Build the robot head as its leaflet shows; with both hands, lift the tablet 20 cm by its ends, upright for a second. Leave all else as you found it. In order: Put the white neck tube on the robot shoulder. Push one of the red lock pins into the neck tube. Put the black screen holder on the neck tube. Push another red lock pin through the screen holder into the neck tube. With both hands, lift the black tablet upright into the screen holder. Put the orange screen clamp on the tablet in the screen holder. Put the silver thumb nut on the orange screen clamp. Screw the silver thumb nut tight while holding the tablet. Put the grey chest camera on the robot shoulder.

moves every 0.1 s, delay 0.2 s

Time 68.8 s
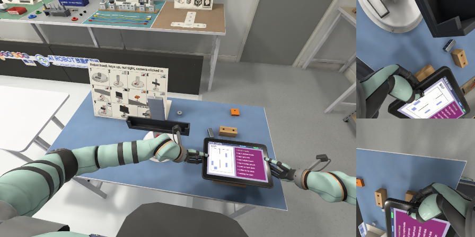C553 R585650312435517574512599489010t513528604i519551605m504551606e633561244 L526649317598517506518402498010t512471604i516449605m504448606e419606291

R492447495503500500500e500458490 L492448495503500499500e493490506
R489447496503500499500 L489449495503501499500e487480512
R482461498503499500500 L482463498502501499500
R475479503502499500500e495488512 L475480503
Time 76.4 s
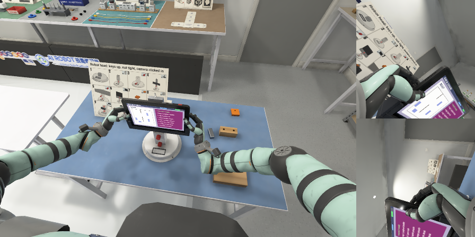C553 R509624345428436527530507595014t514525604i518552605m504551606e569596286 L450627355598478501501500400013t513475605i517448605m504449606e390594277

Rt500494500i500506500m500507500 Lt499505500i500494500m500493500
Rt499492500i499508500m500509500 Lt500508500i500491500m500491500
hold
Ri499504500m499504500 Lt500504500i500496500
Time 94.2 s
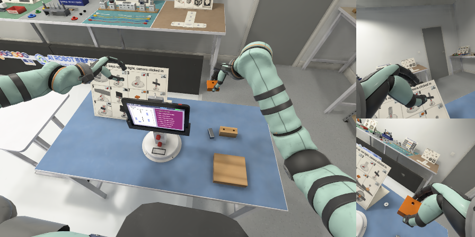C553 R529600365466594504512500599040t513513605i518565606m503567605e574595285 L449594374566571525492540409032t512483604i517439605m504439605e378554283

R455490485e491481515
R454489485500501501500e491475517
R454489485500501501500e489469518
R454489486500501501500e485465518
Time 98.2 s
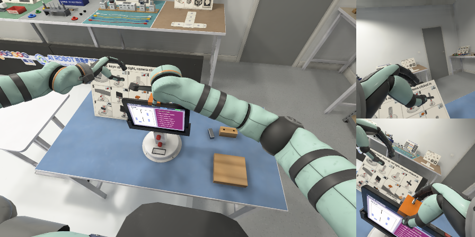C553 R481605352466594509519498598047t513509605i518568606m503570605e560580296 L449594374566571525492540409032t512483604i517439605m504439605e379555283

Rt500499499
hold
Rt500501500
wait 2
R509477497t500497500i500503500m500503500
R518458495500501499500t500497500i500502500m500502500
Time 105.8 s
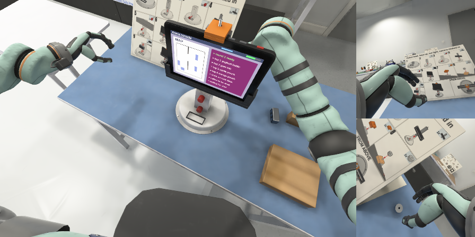C563 R558610361500600501521499598045t513511605i518568605m503568605e585591274 L445586352566571526492540409032t512483604i517439605m504439605e371552262

R501513503
R501523506499500500500
R501526506
R501525506
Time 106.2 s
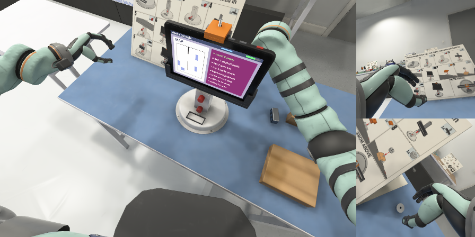C563 R558615362500600500521500598045t513511605i518568605m503568605e585591274 L445586352566571525492540409032t512483604i517439605m504439605e371552262

R501525506
R501523505
R501519503
R501513501500500500500
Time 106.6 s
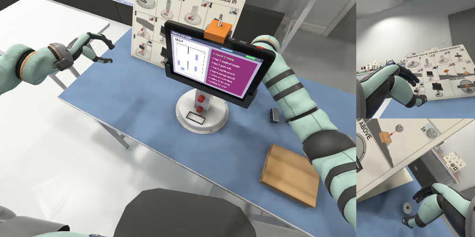C563 R558626365500600500521500598045t513510605i518568605m503568605e583592274 L445586352566571525492540409032t512483604i517439605m504439605e371552262

R501506499
hold
hold
Rt500503500i500497500m500497500
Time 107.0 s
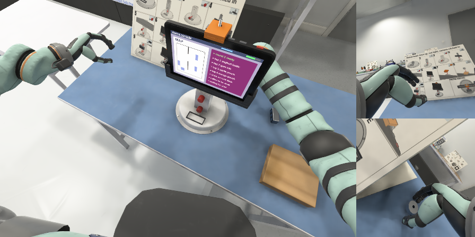C563 R558632366500600500521500598045t513510605i518568605m503568605e581593274 L445586352566571525492540409032t512483604i517439605m504439605e371552262

Rt500508500i500492500m500492500
Rt500512500i500488500m500488500
Rt500511500i500488500m500488500
Rt500502500i500498500m500499500
Rt500508498i500495498m500499499
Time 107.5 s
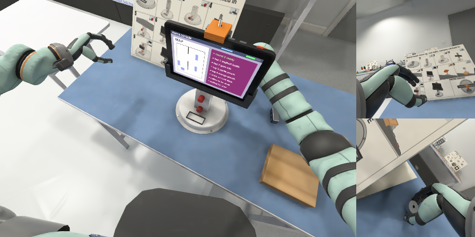C563 R558632366500600500521500598028t513519605i518560606m503560605e581593274 L445587352566571525492540409032t512483604i517439605m504439605e371552262

Rt501515496i500490497m500497499
Rt502518494i500488496m500495498
R500496498t501510497i500492498m500498499
R500482498t501511497i499491498m500496499
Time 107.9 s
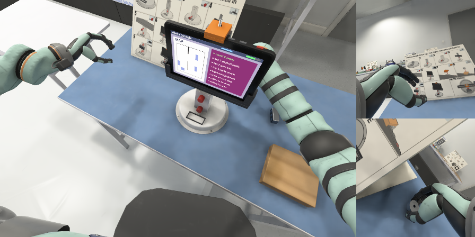C563 R558632366500600499521500598021t513523604i518557605m503557605e581593274 L445587352566571525492540409032t512483604i517439605m504439605e371552262

R501467495
R501461485t502512497i499490498
R501462477t502514496i499489497
R501476482t502516495i499488496m501495498
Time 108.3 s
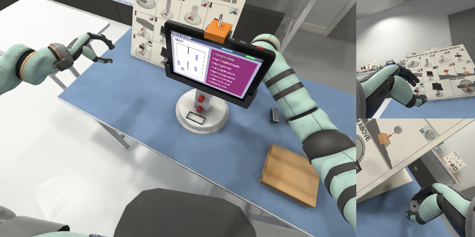C563 R558620363500600500521500598021t512523604i518557605m503556605e584592273 L445587352566571525492540409032t512483604i517439605m504439605e371552262

R501491493t502517495
Rt502518495i500487496m500494498
hold
L501498498
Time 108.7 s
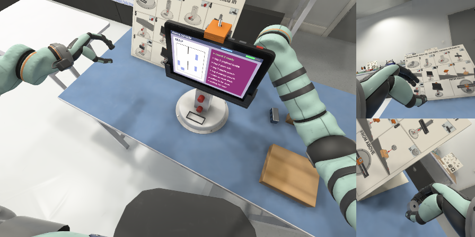C563 R558614359500600500521500598020t513523604i517556605m504556604e585593272 L445587352566571525492540409032t512483604i517439605m504439605e371552262

R501494498e499494500 L501493497e501498501
R501487498e496488499 L501487497501500500500e501492500
R500481498501500500500e492482497 L501482497e502485500
R500477498e490478496 L501477497e502481501
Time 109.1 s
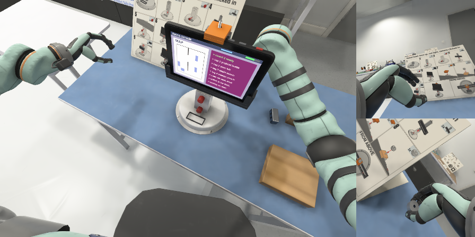C562 R558614359500600500521500598020t513523604i518556605m503556605e585594272 L445586353566571526492540409032t512483604i517439605m504439605e371553262

R500473499e490475497 L500473498e502477501
R500474499e490475498 L500474498500500500500e502476501
R501477499e492475497 L501477499e502478501
R501479499e494475497 L501479499e503480501
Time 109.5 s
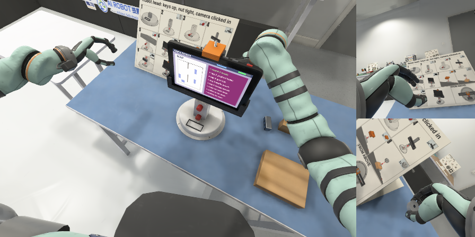C560 R559613365500600500521500598020t513523604i518556605m503556605e582595277 L446586358566570526492541409032t512483604i517439605m504439605e373554267

R501479499e494476497 L501479498e502480501
R501481499e494477497 L501481498e503482501
R501481498e494477497 L501481499e503481501
R500480498e494476497 L501479499e503480501
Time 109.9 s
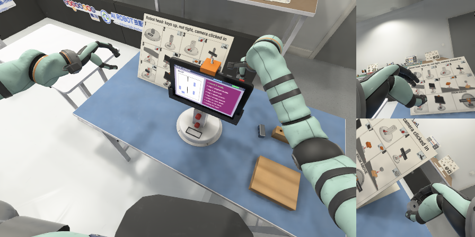C557 R560615371500600500521500598020t513523604i518556605m503556605e579593280 L447588364566570526492541409032t512483604i517439605m504439605e374554272

R501480499e494475498 L501479498e503479501
R501480499e494475498 L501480498e503479501
R500480499e493476498 L501479499e503479502
R501480499e493476498 L501479499e503479502
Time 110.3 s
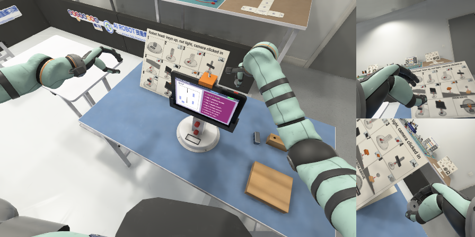C555 R561617374500600500521500598020t513523604i518556605m503555605e578594283 L448589368566570526492541409032t512483604i517439605m504439605e376555276

R501480499e494476498 L502480499e503479502
R500480498e493476499 L502480499e503479502
R501483498e493477498 L501483499e503480502
R501487499500500500500e493479498 L501487498e503484502
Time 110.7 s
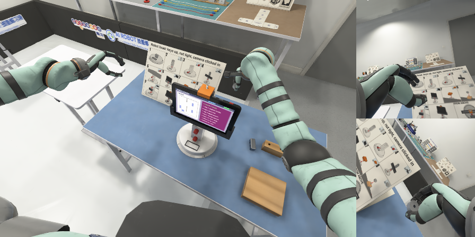C554 R562618378500600500521500598020t513523604i518556605m503555605e576594286 L449591372566570526492541409032t512483604i517439605m504439605e377556280

Re493488499 L501493498e502491502
L501498499499500500500e501498501
Le501501502
hold
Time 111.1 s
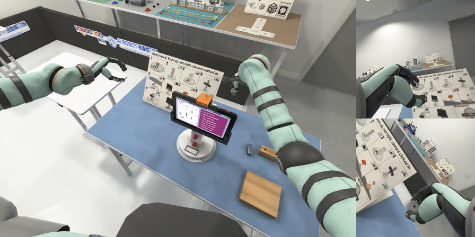C553 R562622381500600500521500598020t513523604i518556605m503555605e574594287 L449594374566570525492540409032t512483604i517439605m504439605e378556283

hold
hold
R493488487500490500500e509503496 L519508504499502496500
R485479477500479500500e516506491 L537520511498504491500
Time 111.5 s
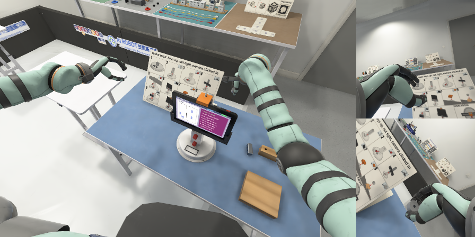C553 R562621380500600500521500598020t513523604i518556605m503555605e573594287 L449594374566571525492540409032t512483604i517439605m504439605e378556282

R483477475500475500500 L545523511498505491500
R483477475499475501500 L546521509498506493500
R482476474499475501500 L547519506498508494500
R482476474500475500500 L547517503499509496500
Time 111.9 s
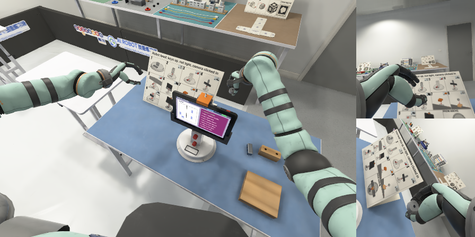C553 R554613370500600500487500599020t513523604i518556605m503555605e579597283 L467604379577562517490538408032t512483604i517439605m504439605e389560296

R482476475500475500500 L548515500500511499500
R483478477499475501500 L549512497501513501500
R484480480499475501500 L550508496503515503500
R485481482499475501500 L551505495505517505500
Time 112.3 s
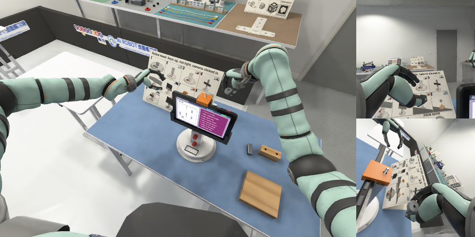C553 R547604361501600501455500589020t513523604i518556605m503555605e580598282 L486611379580559505477538410032t512483604i517439605m504439605e401561307

R485481484499475501500 L551499493507520509500
R486483486500475500500 L546494493508521511500
R486485489500475500500t503518494m501494497 L527494495505514508500
R487487491499475500500 L508496497
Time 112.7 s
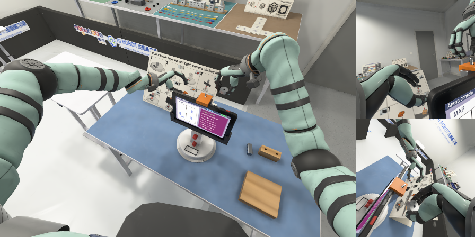C553 R540597354500600501425500566020t513523604i518556605m503555605e582594284 L508613377573567488449541424032t512483604i517439605m504439605e421557317

R486488493499475501500e491485513
R486489496500475501500e488485513
R488491499500475500500e488482514
R490492500500476500500 L500498499
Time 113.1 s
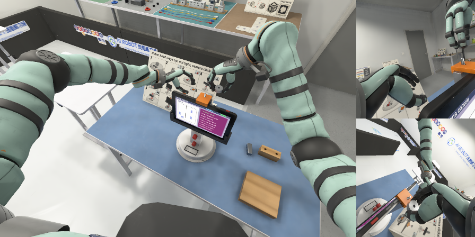C553 R534592351500600500406500533020t514523604i518556605m504555604e580588288 L512613376568571484441540430032t512483604i517439605m504439605e430553320

R490492500500476501500
R490493501500476500500
R490494501501476500500
R490496500501477500500
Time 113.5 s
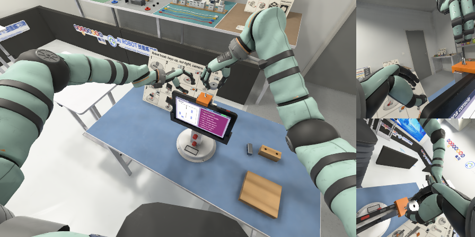C553 R529590351499600500400499495020t514523604i518556605m504555604e575580294 L512612376568571484441540430032t512483604i517439605m504439605e430553319

R493507499500483500500e488485507
R496516499500491500500e494495502
R499511499501496500500e497499500
R501503498e499499501
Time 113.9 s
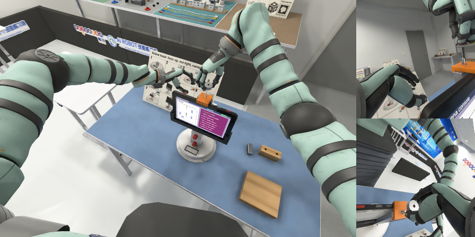C553 R526592352499600500406499466020t514523604i518556605m504555604e569571298 L512612376569571484441540430032t512483604i517439605m504439605e430553319

Re499500501
hold
hold
hold
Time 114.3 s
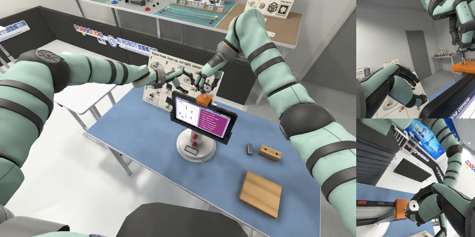C553 R525594352499600500407500464020t514523604i518556605m504555604e569572298 L512613376568571484441540430032t512483604i517439605m504439605e430553319

hold
R501498498
R501497498
hold
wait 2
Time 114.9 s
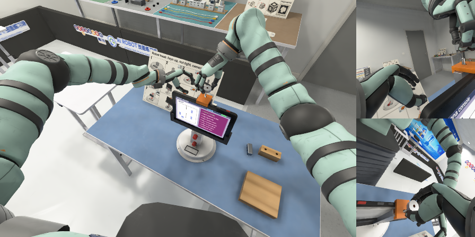C553 R525594352499600501407500464020t514523604i518556605m504555604e569572298 L512613376568571484441540430032t512483604i517439605m504439605e430553319

R500504499497500499500
R500510500496500499500
R500510500t501518494i498487496m501494498e497496502
R500507499499500500500e501497501
R501503498
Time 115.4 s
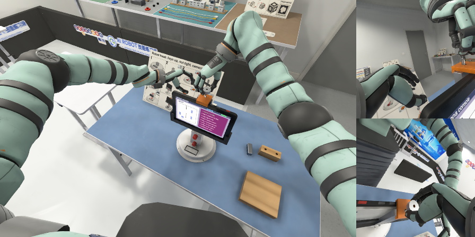C553 R525597353500600497407499464020t514523604i518556605m504555604e568571299 L512613376568571484441540430032t512483604i517439605m504439605e430553319

R501500498
hold
hold
R500499497502500500500 L500495501489495494500
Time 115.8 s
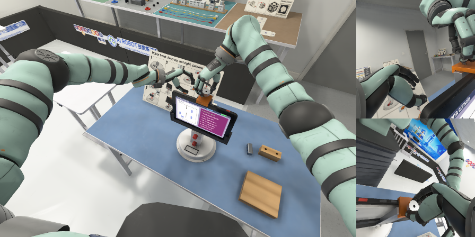C553 R525599353500600496407499464020t514523604i517556605m504555604e568571298 L512612376568571484441540430032t512483604i517439605m504439605e429553319

R500500497504500500500 L499493503478490488500
R501500497 L498492503475488487500
R501500497502504501500 L497492503475487487500
R500500497501523500500 L497492503475487487500
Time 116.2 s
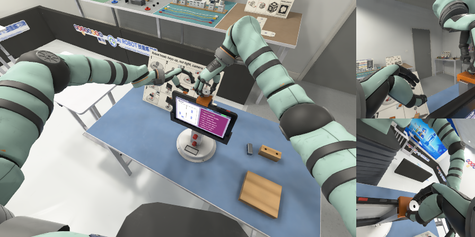C553 R525599353500600499407500464020t514523604i517556605m504555604e569572298 L512611377576561478450532420032t512483604i517439605m504439605e430554319

R501499498500543500500 L498492502475488487500
R502499498500552500500e524531480 L498493502475488487500
R501499498500554501500 L498494503475488487500
R500499498500554501500e513522483 L497495503475489486500
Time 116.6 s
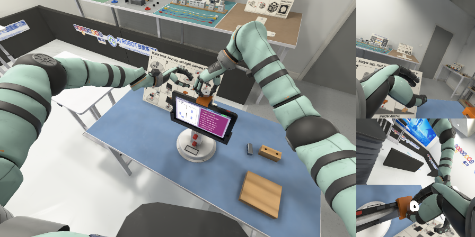C553 R525600352501600500400501498020t513523604i517556605m504555604e576580293 L511607379590535475471505404032t512483604i517439605m504439605e427555318

R500499498500554501500 L495495504475489486500
R500499499500554500500e498511493 L494496504475489486500
R500500499500554500500 L494497503475489486500
R500499498500554500500 L493498504475489485500
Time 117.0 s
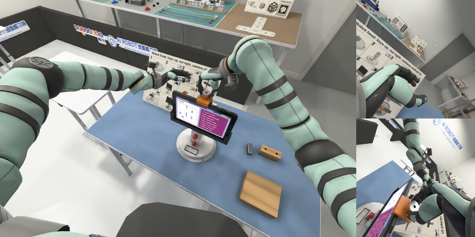C553 R525599352500600500431500572020t512523604i517556605m504555604e582590287 L510604381598506484486471405032t512483604i517439605m504439605e425557318

R500499498500554500500 L493498505476489485500
R500500499500554499500e468494510 L493498504476490485500
R500499499500552499500e472484514 L493499504477491485500
R500499499501541499500e477485512 L495499503482492489500
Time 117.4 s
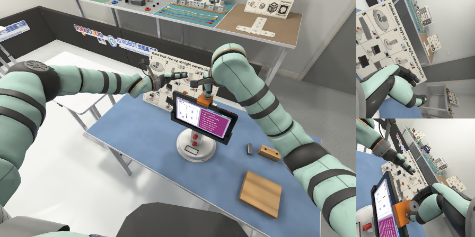C553 R525600352499600499506501600020t513523604i517556605m504555604e574592288 L507603385598481503490439421032t512483604i517439605m504439605e422559317

R500499498500528499500i500488497e489481513 L497499501487495492500
R499498498500523499500e505462519 L498499500489496493500
R498498498500521499500e516433525 L498499500490496494500
R499499496499522500500e511401525 L498499500490496494500
